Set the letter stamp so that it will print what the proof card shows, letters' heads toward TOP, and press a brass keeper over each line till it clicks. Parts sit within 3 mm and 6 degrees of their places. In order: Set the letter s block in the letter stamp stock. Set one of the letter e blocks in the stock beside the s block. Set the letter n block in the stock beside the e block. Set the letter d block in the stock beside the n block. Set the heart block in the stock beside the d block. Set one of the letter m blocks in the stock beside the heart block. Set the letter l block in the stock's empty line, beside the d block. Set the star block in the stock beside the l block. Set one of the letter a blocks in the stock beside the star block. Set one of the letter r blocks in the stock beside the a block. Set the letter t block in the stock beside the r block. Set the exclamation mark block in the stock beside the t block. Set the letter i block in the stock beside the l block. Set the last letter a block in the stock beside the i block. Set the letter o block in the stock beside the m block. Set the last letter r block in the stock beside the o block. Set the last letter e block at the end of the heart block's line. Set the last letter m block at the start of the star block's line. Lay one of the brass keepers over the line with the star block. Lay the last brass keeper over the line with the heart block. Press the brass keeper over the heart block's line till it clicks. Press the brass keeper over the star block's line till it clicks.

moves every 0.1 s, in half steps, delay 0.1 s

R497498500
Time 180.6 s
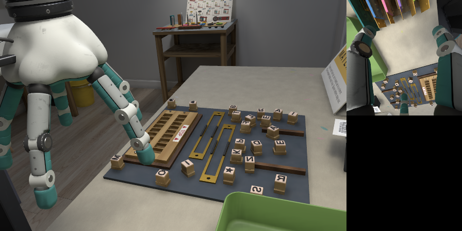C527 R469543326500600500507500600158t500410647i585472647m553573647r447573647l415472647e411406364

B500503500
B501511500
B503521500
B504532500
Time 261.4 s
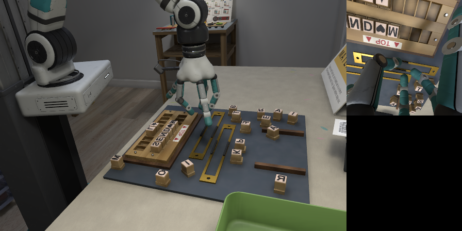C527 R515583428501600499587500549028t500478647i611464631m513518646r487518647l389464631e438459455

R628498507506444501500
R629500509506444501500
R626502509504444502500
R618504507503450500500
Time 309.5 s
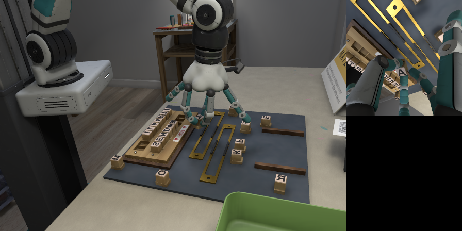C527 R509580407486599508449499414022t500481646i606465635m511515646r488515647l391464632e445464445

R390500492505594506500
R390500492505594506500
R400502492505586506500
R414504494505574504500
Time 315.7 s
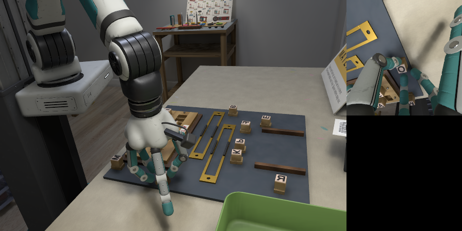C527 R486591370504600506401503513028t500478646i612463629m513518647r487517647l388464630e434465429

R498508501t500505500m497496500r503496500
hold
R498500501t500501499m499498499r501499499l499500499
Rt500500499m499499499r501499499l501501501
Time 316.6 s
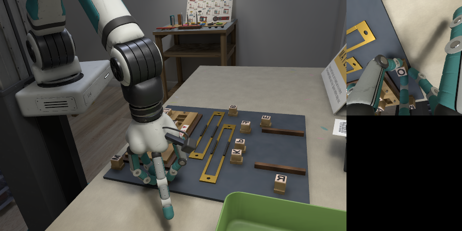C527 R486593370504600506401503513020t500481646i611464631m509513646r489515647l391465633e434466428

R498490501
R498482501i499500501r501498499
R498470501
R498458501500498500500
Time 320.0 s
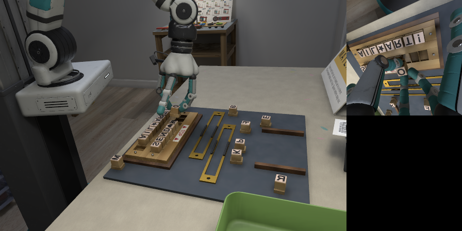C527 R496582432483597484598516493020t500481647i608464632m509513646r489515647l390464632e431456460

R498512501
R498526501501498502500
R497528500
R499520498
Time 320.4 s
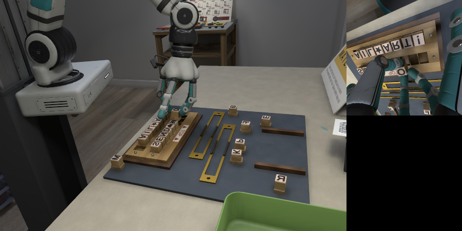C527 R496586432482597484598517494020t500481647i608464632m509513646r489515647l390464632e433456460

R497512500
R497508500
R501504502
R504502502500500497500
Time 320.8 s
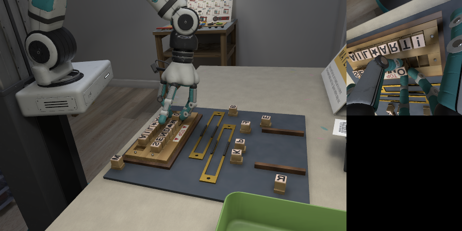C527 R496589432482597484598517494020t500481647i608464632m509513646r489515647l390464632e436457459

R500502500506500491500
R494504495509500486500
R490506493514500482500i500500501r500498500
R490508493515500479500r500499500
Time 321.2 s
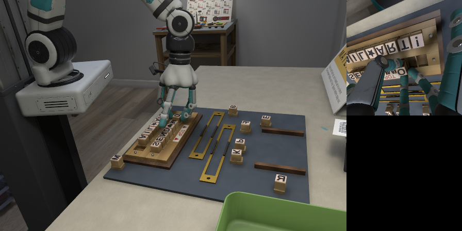C527 R496590432489599488599510495020t500481647i609464632m509513646r489515647l390464632e434457459

R492504493509500486500t500501500i499500500
Rt500499500i502499498r500500499
Ri501500499m501501500r500501499
Rt500498500i502500498r499501500
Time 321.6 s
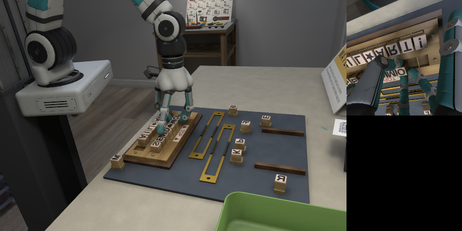C527 R495591432497600494600503495020t500481647i608464634m509513646r489516647l390464632e430455458

Rm501502500r499501500
Rt500497500m502503500r499502500
Rt500499500i505498496m503504500l499500499
Ri507498494r499501500l498500498
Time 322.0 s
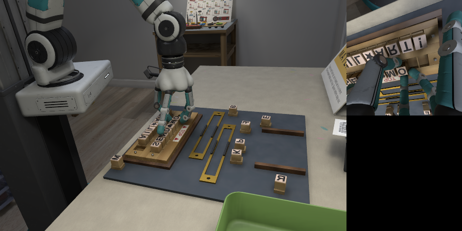C527 R495591432497600494600503495025t500478647i606466636m511515646r488517647l390464632e430455458

hold
Ri504499496l496499497
Ri502499498
Rl497499497
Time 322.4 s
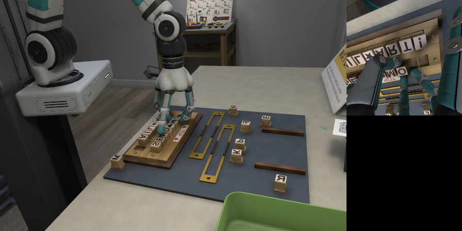C527 R495591432497600494600503495028t500478647i611464630m513518646r487518647l389464631e430455458

hold
hold
R498492501
R498484501
R497474500
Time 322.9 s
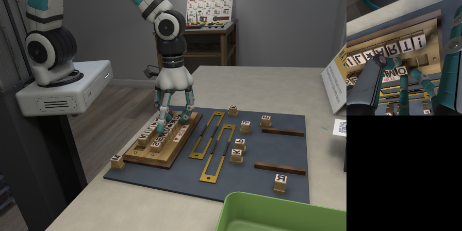C527 R495590432497600494600503495028t500478647i613463629m513518646r487518647l387463629e430455458

R499466496
R508456484500492500500
R521452467500480500500
R537462445500466500500
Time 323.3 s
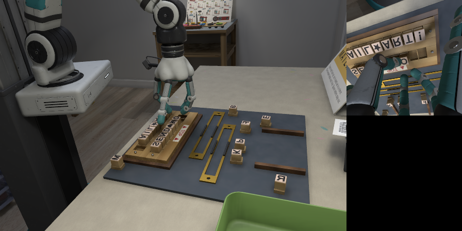C527 R497582430497600494600503500028t500478647i613463629m513518646r487518647l387463629e425454459

R551476425500456500500
R564488408500446500500
R571494398500440500500
R573496394497436500500
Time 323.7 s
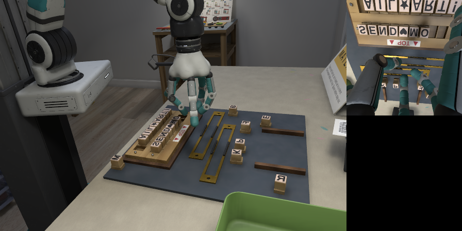C527 R509577412500600494594502535028t500478647i613463629m513518646r487518647l387463629e432456454

R573498394497436500500
R573498394499436498500
R572500392499436498500
R572502392499436498500
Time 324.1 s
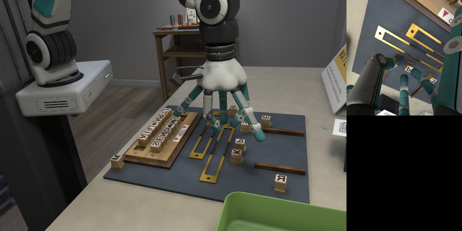C527 R525577389502600495567502574028t500478647i613463629m513518646r487518647l387463629e445466442

R573506396499438498500
R567516406498442497500
R557524415498450497500
R544532438499462498500
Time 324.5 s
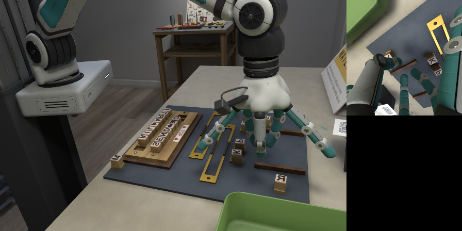C527 R540580367505600496528502596028t500478647i613463629m513518646r487518647l387463629e458482428

R527536460499474498500
R514524482
hold
R500498503499500498500
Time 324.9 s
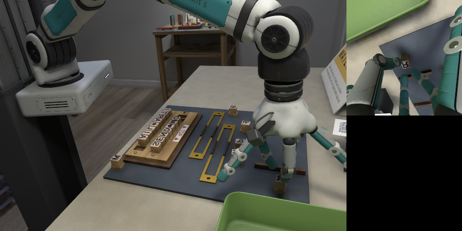C527 R545586359506600497512502599028t500478647i613463629m513518646r487518647l387463629e464495421

hold
R497500502
R492506506
R488514511
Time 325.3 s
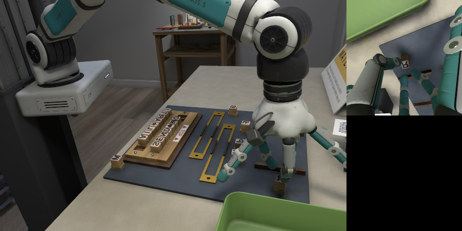C527 R545586360506600497512502599028t500478647i613463629m513518646r487518647l387463629e464494421

R492522509
R495522504
R498520501
R498514501t500502500m499499500r501499500
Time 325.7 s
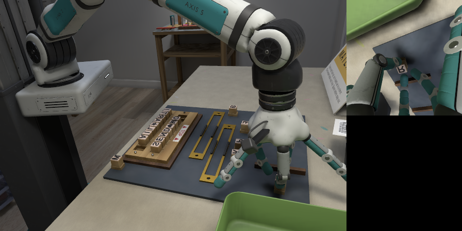C527 R544591361506600497512502599028t500478647i613463629m513518646r487518647l387463629e464494421

R498508501t500505500m498497500r503496500
hold
Rt500501500m500499500r501499500
Rt500501499i499500501r501499499l502500501
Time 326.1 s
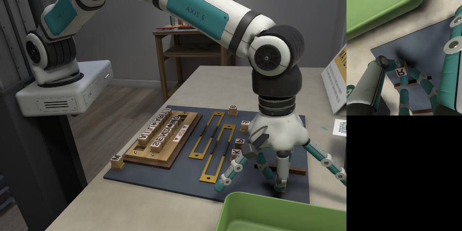C527 R544593361506600497512502599022t500482647i613463629m511515646r489516647l387463629e464495421

Rl503501502
Rt500503499i498501502m499499500r501498499l503501502
Rl501501502
Rl500500501
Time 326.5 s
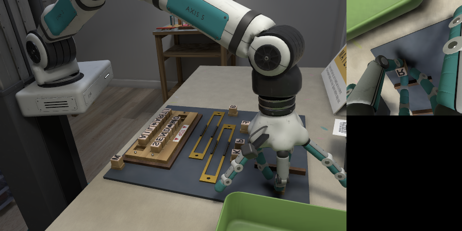C527 R544593361506600497512502599022t500482647i611464631m512515646r489516647l390464631e464495421

Rl501500501
Rl501500500
Rt500501499
R500496503l501500500
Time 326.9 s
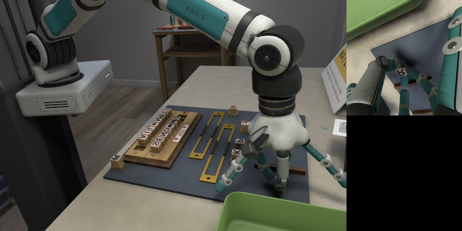C527 R544593361506600497512502599021t500482647i611464631m511515646r489516647l391465632e464495421

hold
hold
hold
R498490501
R497482502
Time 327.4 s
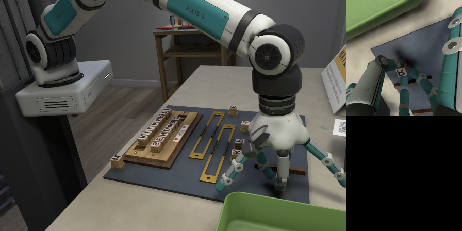C527 R544593361506600497512502599021t500482646i611464631m511515646r489516647l392465633e464495421

R498468501
R495458504
R488448517499508498500
R479444535499520498500
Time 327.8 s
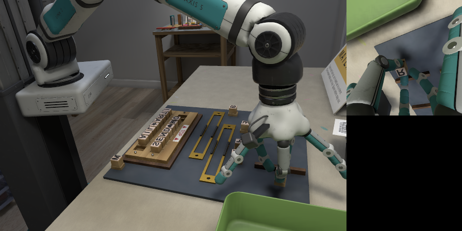C527 R544587361506600497512502599021t500482646i611464631m511515646r489516647l392465633e463492422

R464454562497532500500
R449472583496544498500
R440484600493554498500
R433490612494560499500
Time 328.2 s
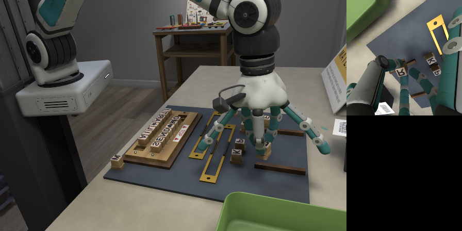C527 R537578373507600493535504594021t500482646i611464631m511515646r489516647l392465633e455477431

R431494616494564499500
R430498614494564502500
R430500614494564502500
R431500616494564502500
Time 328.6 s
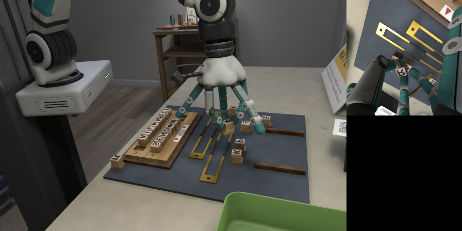C527 R522577398503599485573508568021t500482646i611464631m511515646r489516647l392465633e443463447

R430500614495564504500
R433502612496562505500
R439508603496558505500
R447514589498550504500
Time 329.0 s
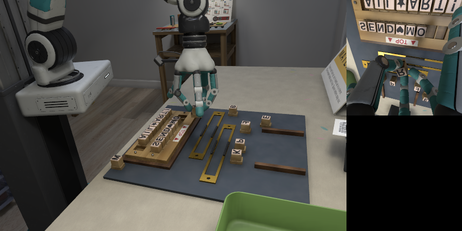C527 R507578422493598481596512526021t500482646i611464631m511515646r489516647l392465633e433456458

R457520567498538504500
R472522543500526503500
R485514521501514502500
hold
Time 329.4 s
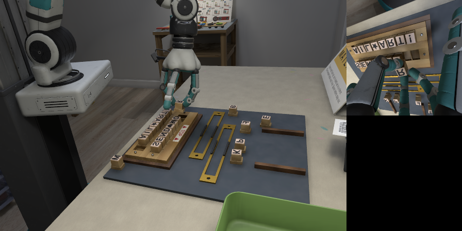C527 R498582438486597481599514497021t500482646i611464631m511515646r489516647l392465633e430455463

hold
R499500498
R499502498
R499512498
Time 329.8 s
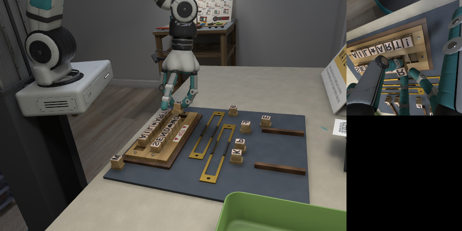C527 R498582439485597482599514495021t500482646i611464631m511515646r489516647l392465633e431455463

R499522498
R499524498
R497520500
R497514500
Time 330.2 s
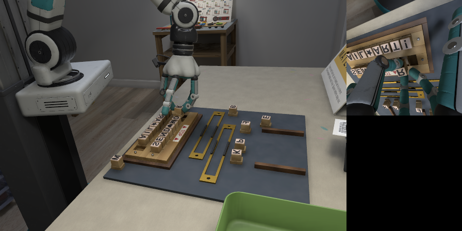C527 R498586438485597482599514495021t500482646i611464631m511515646r489516647l392465633e433456462

R500508500
R501504502
R504502502502500499500
R499502498505500494500
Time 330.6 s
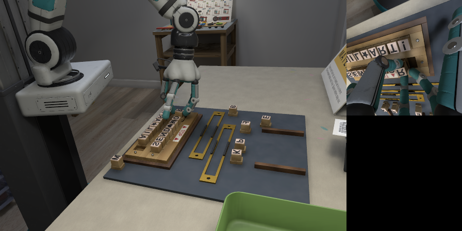C527 R498589439485597482599514495021t500482646i611464631m511515646r489516647l392465633e435457462

R494504495510500487500
R490506493513500480500
R490508493515500479500t500501500
R492504496509500486500r500499500
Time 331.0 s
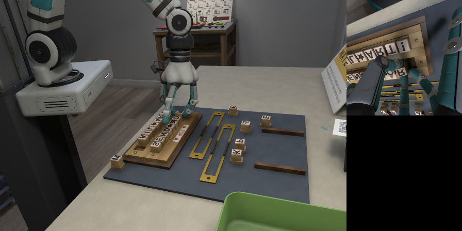C527 R498590438494599488600506495021t500482646i611464631m511515646r489516647l392465633e432456461

Rt500499500r500501500
Rm501501500
R499500498t500499500r499501500
Rt500499500m501502500r499501500
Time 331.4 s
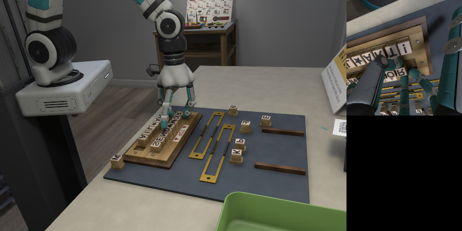C527 R497591438500600492600500495022t500481647i611464631m511515646r489517647l392465633e429455460

Rt500498500m501502500r498502500
Rt500498500i501500499m501502500r499501500l498499499
Rt500498500l497499498
Ri502499498l497499497
Rl498500498
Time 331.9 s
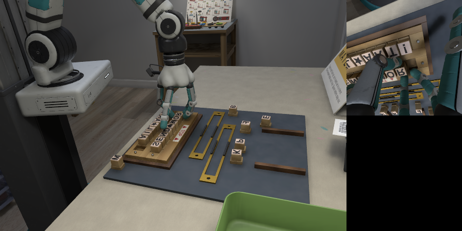C527 R497591438500600492600500495027t500479647i611464631m512517646r487518647l390464631e429455460

Rl498500498
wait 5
R499500498
hold
hold
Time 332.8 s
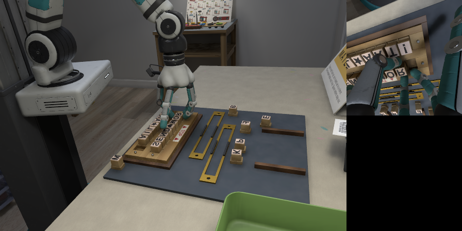C527 R497591438500600492600500495028t500478647i613463629m513517646r487518647l388464629e429455460

hold
R499492498
R499484498
R497474500
R500468497
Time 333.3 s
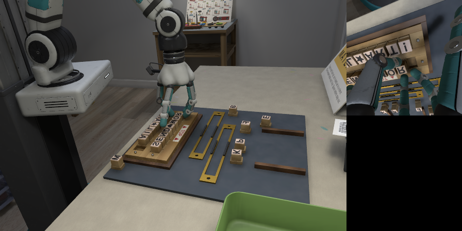C527 R497589438500600492600500495028t500478647i613463629m513517646r487518647l388464629e428455461

R516472495
R537482490
R565488484501504502500
R591492478501506502500
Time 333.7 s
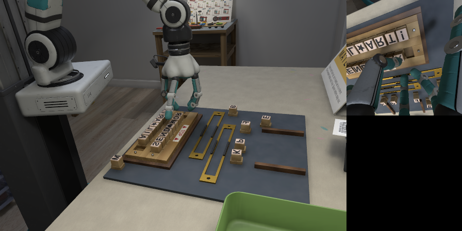C527 R503584436500600493600500495028t500478647i613463629m513517646r487518647l388464629e428454461

R611496475501506502500
R623498471500506500500
R627500470500506500500
R626502471500506500500
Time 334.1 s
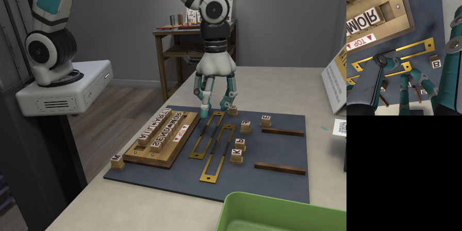C527 R528583431498600493600502490028t500478647i613463629m513517646r487518647l388464629e445462456

R614504473500506500500
R599506476
R574508482500504497500
R549510489
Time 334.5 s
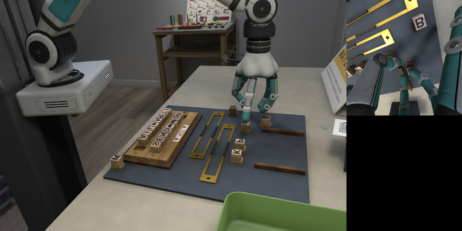C527 R552585425496600494599503487028t500478647i613463629m513517646r487518647l388464629e464476452

R522504493
R506500498
hold
R497498500500500500500
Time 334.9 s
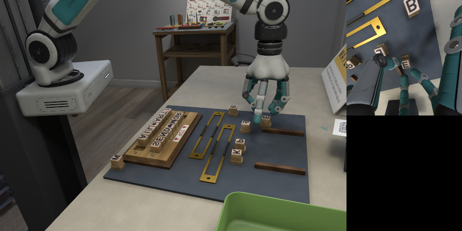C527 R556586424497600494599502486028t500478647i613463629m513517646r487518647l388464629e468481451

hold
R499498498
R500500500
R504508505
R506516508
R505522506
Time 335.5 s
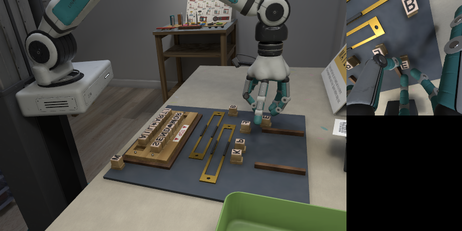C527 R557587425497600494599502485028t500478647i613463629m513517646r487518647l388464629e469482451

R500524503
R498520501
R497514500t500502500m499499501r501498500
R497508500t500505500m498496501r503495500
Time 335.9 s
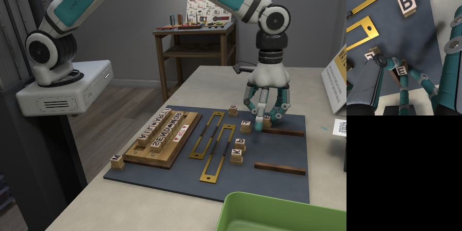C527 R558592425497600494599503486028t500478647i613463629m513517646r487518647l388464629e471484451

Rt500503500m499498500r502497500
Rt500502499i499500501m499498499r502498499l500500501
Rt500502499m498498499r502497499
Ri498501502l503501503
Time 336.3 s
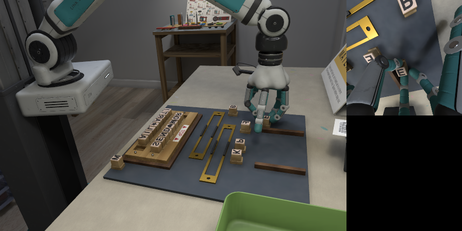C527 R558593425497600494599502486021t500481647i612463629m511515647r489516647l387463629e471485451

Rl503501502
hold
Rl501500501
Rr500498499l501500501
R499490498
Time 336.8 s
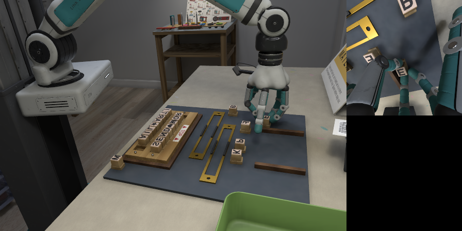C527 R558593425497600494599502486020t500481647i611464631m510513646r490515648l390464631e471485451

R499482498
R499468498
R496460501
R482456506498500501500
